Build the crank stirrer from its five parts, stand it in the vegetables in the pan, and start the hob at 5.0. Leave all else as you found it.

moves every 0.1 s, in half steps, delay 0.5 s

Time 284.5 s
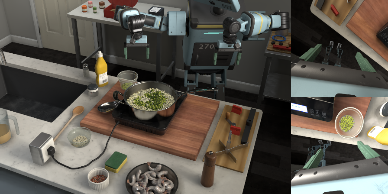C535 R486744691500600500400500499110e463706763 L606737660501600500400501499110e677688690

hold
R500492500 L500490500e503510495
R500474503497500500500e500476506 L500470503497500500500e500520487
R500456503e499458508 L500454503e497514490
R501454502e502446506 L501454502e492502499
R500466500e504444505 L500468500e490502503
R500486497503500500500e503458500 L500490497503500500500e490516498
R499500496503500500500 L500506494e493522495
R500508497 Le498518494
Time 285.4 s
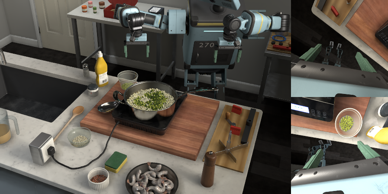C535 R486740691500600498400500499110e463704763 L606732660501600499400501499110e677690689

hold
hold
L500496503500500500500
B501499498
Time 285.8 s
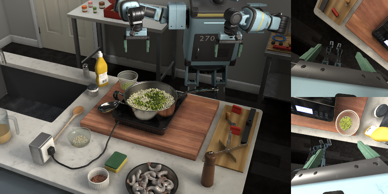C535 R486734691499600500400499499110e464693764 L606726660500600500400500499110e675691689

B504496491
B510491480
L496500498 B515486468
B520482457
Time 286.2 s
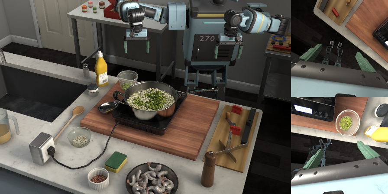C535 R486734691500600500400500499110e464692764 L606727660501600500400501499110e675694688

B524477447
B528473439
B531470433
B534467427
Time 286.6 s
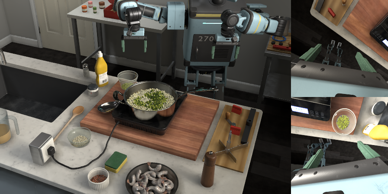C535 R480734693499600500400499503110e462692766 L600727658500600500400500503110e671694684

B535465423
B535465421
B535465421
B534466424
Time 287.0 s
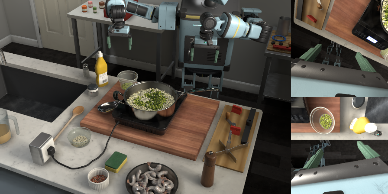C535 R458734704499600500402499520110e453693778 L569727650500600500402500519110e646694666

B533467427
B531469431
B528473438
B525476446
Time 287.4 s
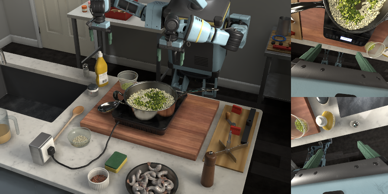C535 R429734726500600500409500542110e442693799 L525727647501600500409501541110e605694646

B521480455
B516485465
B510491476
B505496488
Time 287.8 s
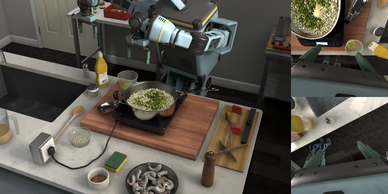C535 R408734752500600500420500560110e436693821 L485727654501600500420501560110e561693636

hold
hold
hold
hold
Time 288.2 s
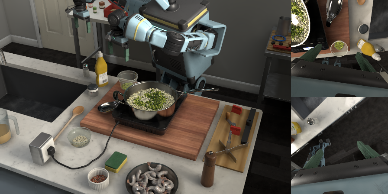C535 R398734770500600500429500570110e435693836 L462727663501600500428501569110e533693635

hold
L505500496500498500500
L514500491500496500497e518486490
L530500480500492500500e537472479
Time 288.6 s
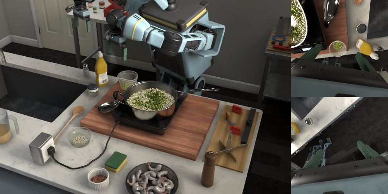C535 R398734771500600500429499571110e435693838 L461727663500600500429501570110e529693635

L551498468500484500497e557476465
L571500454500478500500e572492452
L586498446500474500496e584500448
L591502444502472499500e591506450
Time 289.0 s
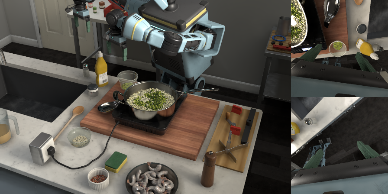C535 R398734771500600500429500571110e435692838 L461727663501600500428501570110e529694634

L593498446502472499497
L593500446502472499500
L594502447500472500496
L597500447500472500500
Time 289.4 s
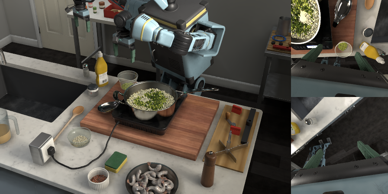C535 R398734771500600500429500571110e435692838 L473727655500600499420501560100e540689627

L595498449500472500497e604510483
L597500450500470497500e604510491
L598500452500470497496e600514497
L598500455500472500500e603516505
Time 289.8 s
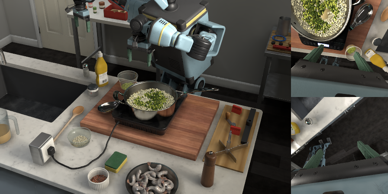C535 R398734771500600500429500571110e435692838 L494727643500600500409500542093e561691617

L599500456500472500496
L599498456500472500500
L600502458502472499497
L599500459500472497500
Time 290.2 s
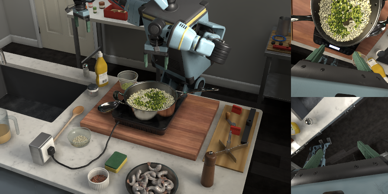C535 R398734771500600500429500571110e435693838 L515727632500600500402500521086e583694613

L598502462499472498496
L598508462500472500500
L600516463500472500497
L599528466500472500500
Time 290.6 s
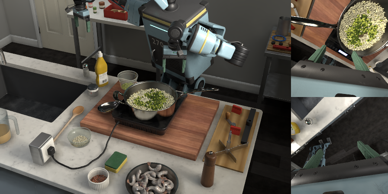C535 R398734771500600500429500571110e435692838 L536727623500600500400500500079e606699616

L594540468499474498497
L591548471500474497500
L591552471502474499497e563536557
L589554472500476500500e559540560
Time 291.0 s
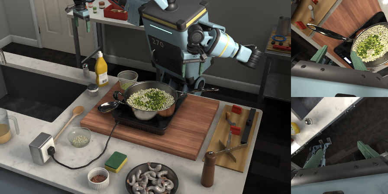C535 R398734771500600500429500571110e435692838 L558728614500600500402500478072e625706622

L589556475498476501497e554526567
L590554477500474500500e549502568
L591554478499474498496e546484571
L591554478499476498500e539472569
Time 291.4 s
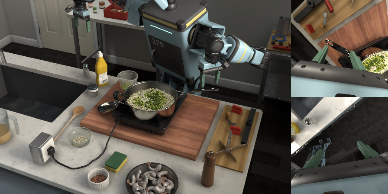C535 R398734771500600500429500571110e435692838 L578737608500600501409501459066e641714634

L591552478499476498500e532480560
L591552478500476500500e524494550
L590556479498476501495e520502546
L579560486500478500500e513504531
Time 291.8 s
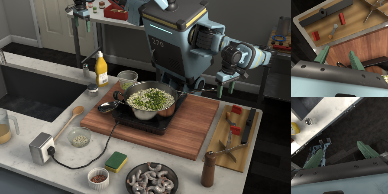C535 R398734771500600500429500571110e435692838 L598749602500600501418500443059e653719648

L565558487500482500500e509504524
L540552492499488498500e505504512
L520540496
L506522498
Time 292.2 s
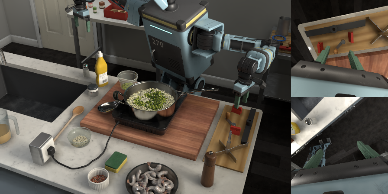C535 R398734771500600500429500571110e435693838 L618761598500600500429500429054e660715661

L503512500500500500500
L500504500
hold
hold
